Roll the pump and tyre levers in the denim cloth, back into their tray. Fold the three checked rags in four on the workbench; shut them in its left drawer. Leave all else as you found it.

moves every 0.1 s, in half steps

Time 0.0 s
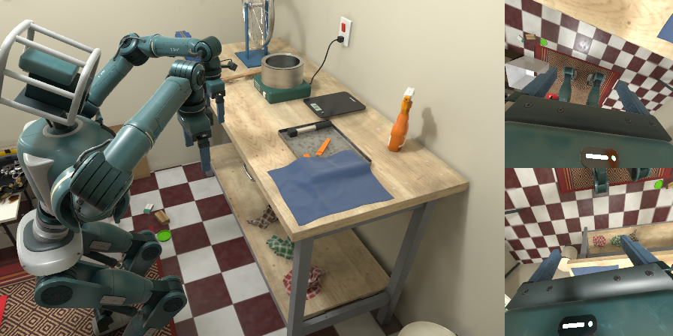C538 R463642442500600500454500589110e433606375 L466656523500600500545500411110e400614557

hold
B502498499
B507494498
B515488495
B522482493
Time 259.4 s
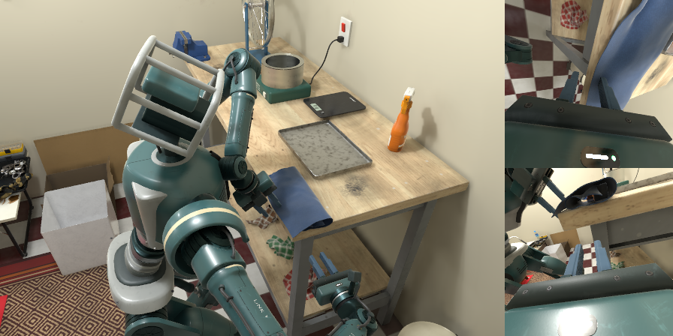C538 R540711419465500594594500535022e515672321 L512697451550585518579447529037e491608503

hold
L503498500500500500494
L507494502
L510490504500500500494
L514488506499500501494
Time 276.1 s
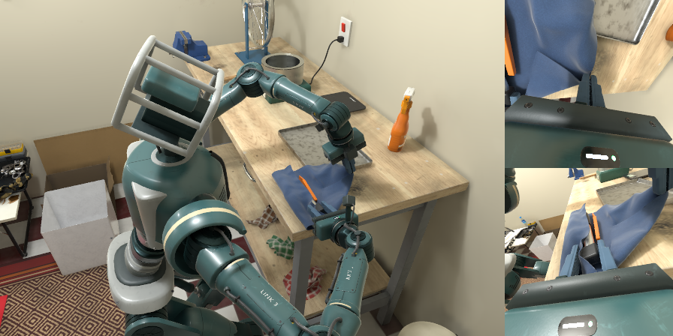C538 R541689446467526591594499534033e526668329 L572677473536593513587462532002e498624518

L504486502
L506480503
L506478503
L507480502
L507480502
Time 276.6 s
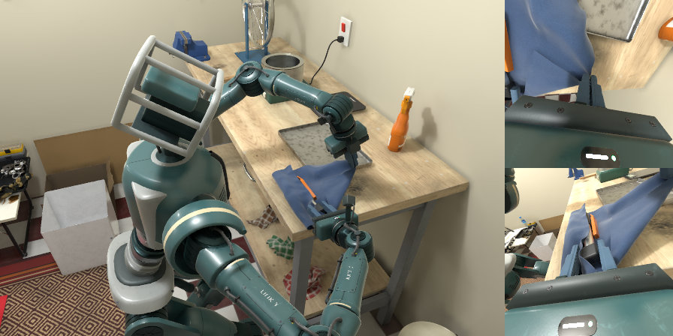C538 R541689446467526591594499534033e526668329 L573672473536593513587462532002e498623517

L507480502
L506484503
L506488503
L504492502500500500500
hold
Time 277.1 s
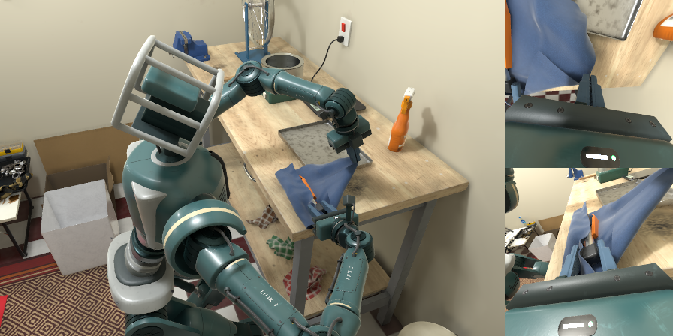C538 R542688446468525591594498534033e526668329 L574668473535593512587463532002e498622516

hold
hold
R499506499
hold
hold
R499506499497498506500
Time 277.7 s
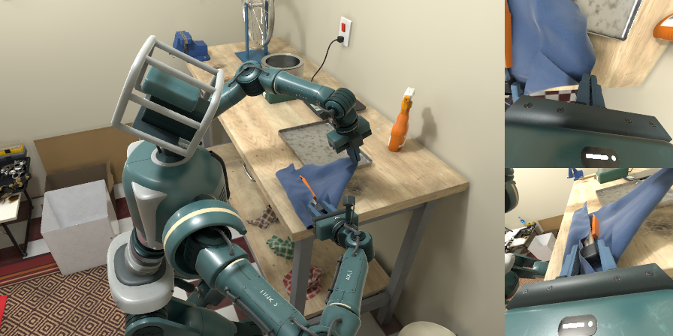C538 R542688446468525591594498534033e526668329 L574668473535593512587463532002e498622516

hold
hold
L503502503
L504508502
L504514502
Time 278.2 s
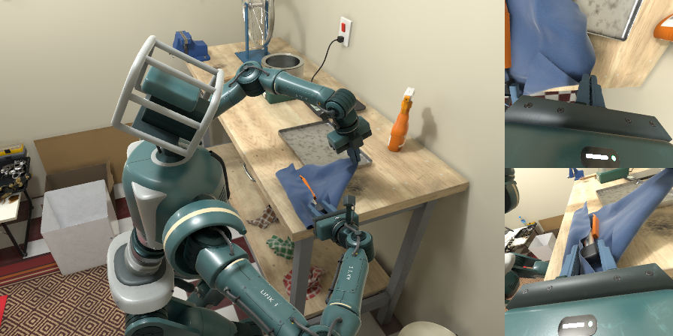C538 R542688446467525591594498534033e526668329 L574669474535593512587463532002e498623516

R499508499 L504518502
L504520502
R499510499 L503520500
L503520500
L504518502
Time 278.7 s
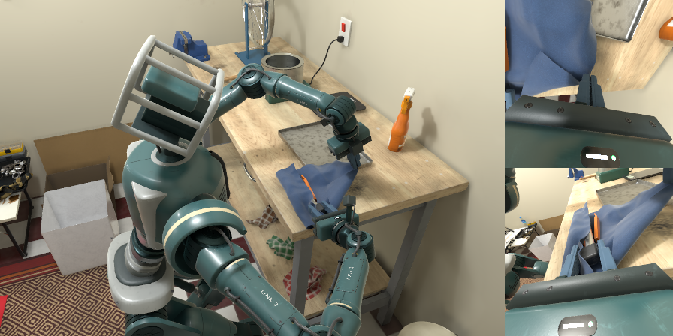C538 R542688446467525591594498534033e527668329 L575674474535593513587462532002e499625516

L504512502
L501506499
L500504500
L500502500
hold
hold
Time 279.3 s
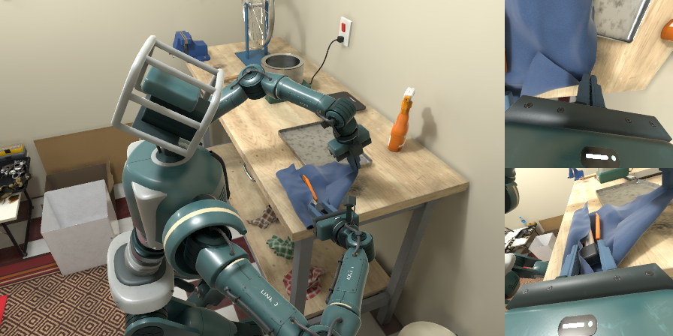C538 R542689446467525591594498534033e527668329 L575676474535593513587462532002e499626517

R497510500497500503510
R497510500497500503504
R500500500
hold
hold
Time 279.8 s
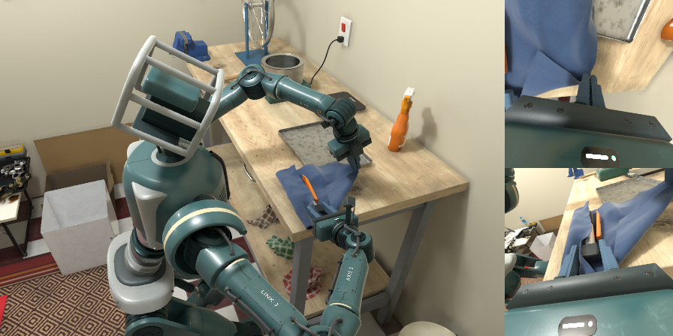C538 R541690446467526591594500534037e527668329 L575676474535593513587462532002e499625517

hold
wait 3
L503500500
L506500503
L508500503
L513498505
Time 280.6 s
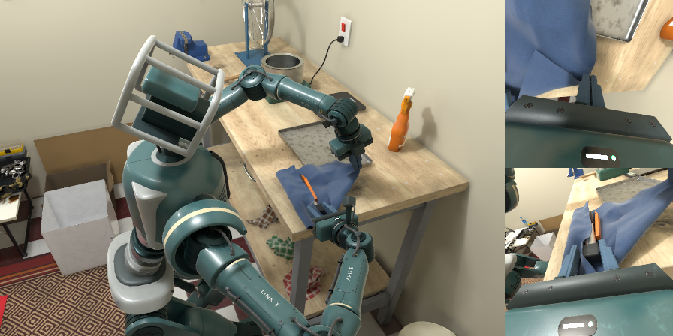C538 R541690446467526591594500534037e527668329 L576676474535593513587463532002e500626516

L514498506
L514498506
L511498503
L507498502
hold
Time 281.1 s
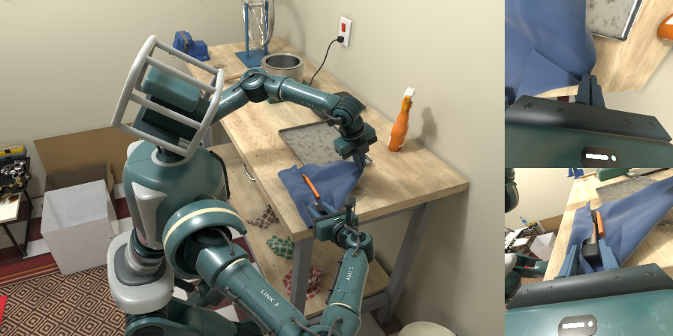C538 R541690446467526591594500534037e527668329 L580675476535593513587463532002e501627515

hold
hold
hold
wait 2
R500500500500500500497
hold
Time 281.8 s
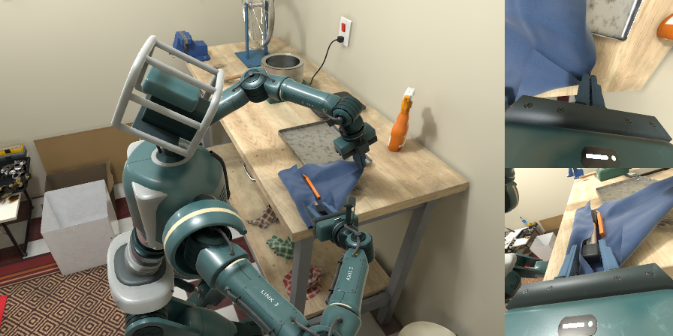C538 R541690446467526591594500534034e527668329 L580675476535593513587463532002e501627515

R500500500500500500497
hold
hold
hold
hold
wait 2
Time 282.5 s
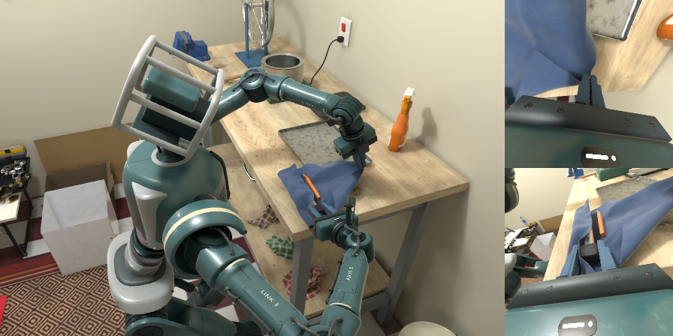C538 R541690446467526591594500534032e527668329 L580675476535593513587463532002e501627515

L506500503
L510500504
L511500503
L508498503
L506498503
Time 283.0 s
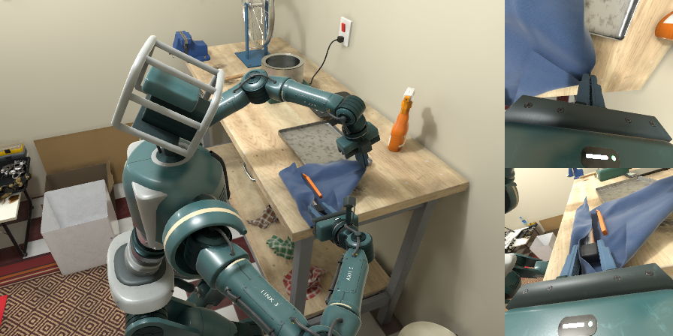C538 R542690446467526591594500534032e527668329 L582675476535593513587463532002e501628513

hold
hold
hold
hold
hold
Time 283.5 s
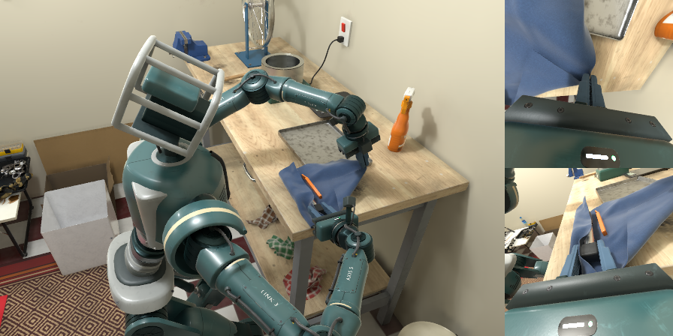C538 R541690446467526591594500534032e527668329 L582675477535593513587463532002e501628513

L500500500
hold
hold
hold
hold
L496496498
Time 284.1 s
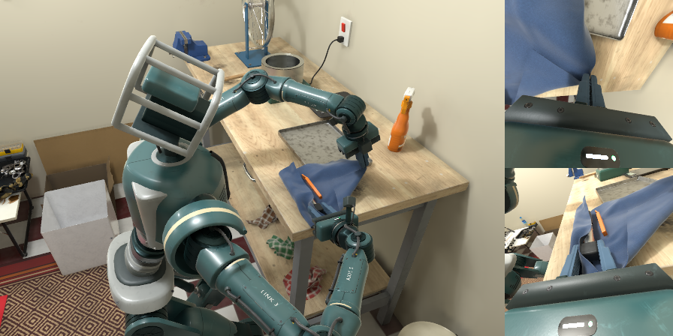C538 R542690446467526591594500534032e527668329 L582675476535593513587463532002e501628513

L492490497
L483478494
L476472492
L472466491
L468464489
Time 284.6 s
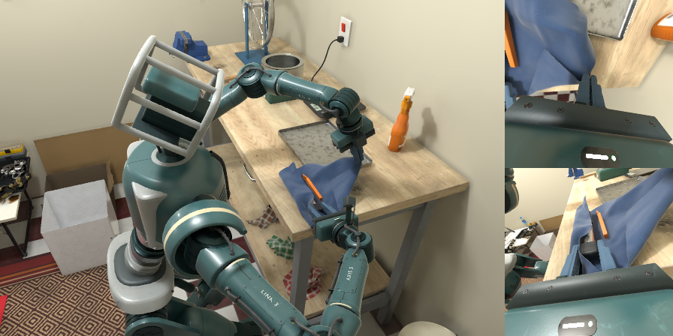C538 R541690446467526591594500534032e527668329 L576668475536593513587462532002e499624515

L463464488e480470505
L463466488e479470504
L462468486
L461468485
L459470486
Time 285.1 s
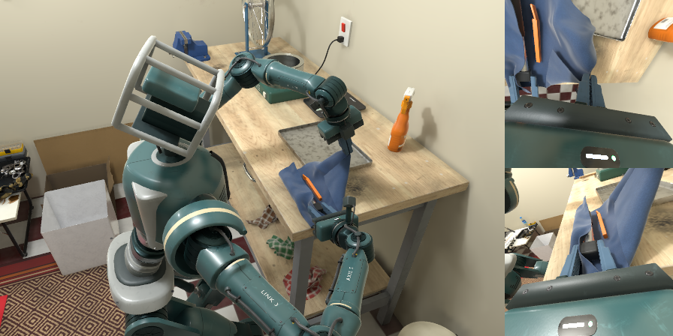C538 R541690446467526591594500534032e527668329 L565658471536593513587462532002e493616517

L458474485
L459476484
L456478484
L454482483
L454486483
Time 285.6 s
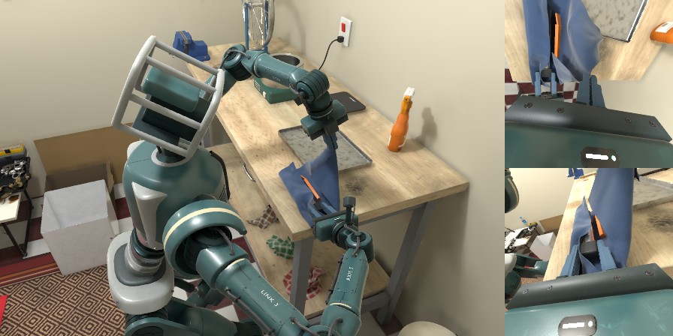C538 R541690446467526591594500534032e527668329 L554653467536593513587462532002e488611519

L454488483
L452492482
L452496482
L451500481
L452502482
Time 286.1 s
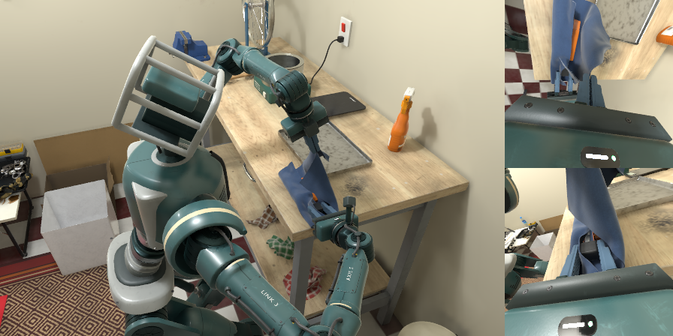C538 R541690446467526591594500534032e527668329 L539651461536593513587462532002e484607520

L452506482e484484501
L452510482e484486498
L454512483e487490498
L458514485
L462512486
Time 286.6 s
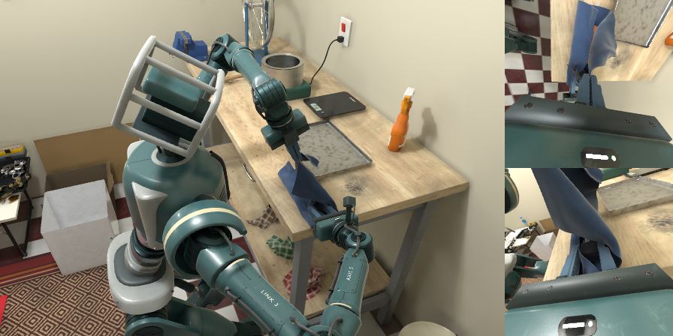C538 R541690446467526591594500534032e527668329 L527654457536593513587462532002e480604520

L473508490
L485506493
L493504496
hold
hold
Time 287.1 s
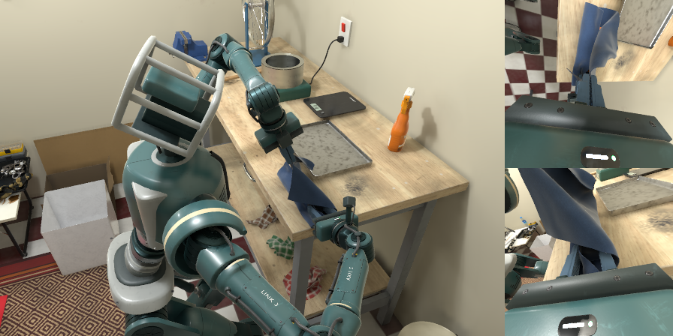C538 R541690446467526591594500535032e527668329 L524655456535593513587462532002e479603520

hold
hold
hold
hold
hold
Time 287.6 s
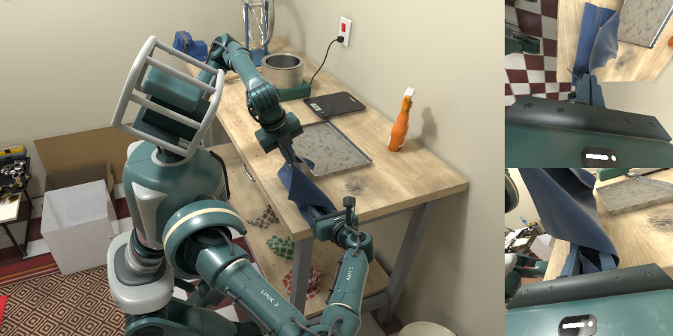C538 R541690446467526591594500535032e527668329 L524655456535593513587463532002e479603520

hold
hold
hold
hold
hold
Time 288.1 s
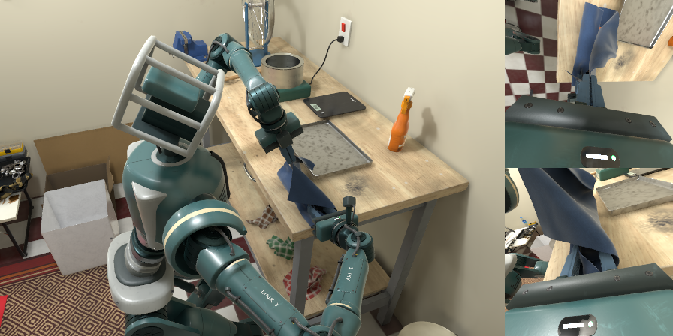C538 R541690446467526591594500535032e527668329 L524655456535593513587463532002e479603520

hold
hold
L494502500499500501500
L489508500498500504500
L482514498498500507500
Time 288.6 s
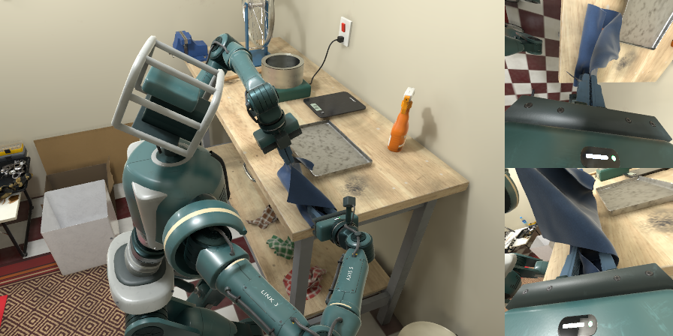C538 R541690446467526591594500535032e527668329 L522657456533594512588465532002e479603520

L475520497497500508500
L469526497496500510500
L466530496496500510500
L466532496497500511500
L466532496497500511500
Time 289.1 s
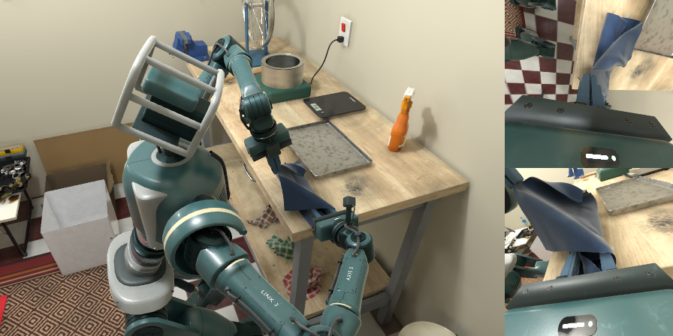C538 R541690446467526591594500535032e527668329 L514663455526596509590473533002e480605522

L472534497497500508500
L475536497497500506500
L476536495497500506500e504502502
L477538497498500504500
L482540495500500503500
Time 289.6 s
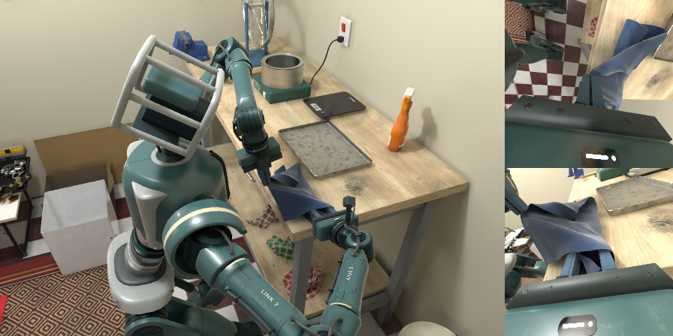C538 R541690446467526591594500535032e527668329 L507675454520598507592479534002e482607523

L487540493500500503500
L490536490
L493532490
L494524494
L497516497
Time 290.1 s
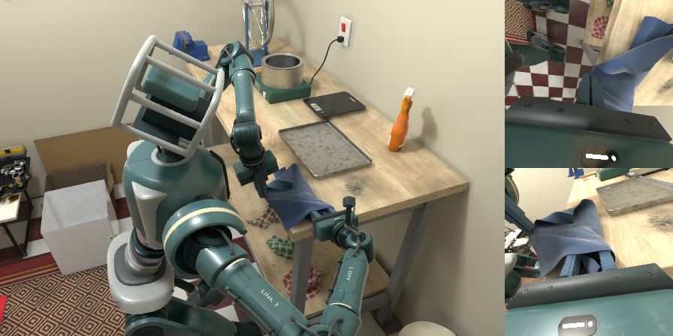C538 R541690446467526591594500535032e527668329 L505683452519598507592479534002e486609520

hold
hold
hold
hold
hold
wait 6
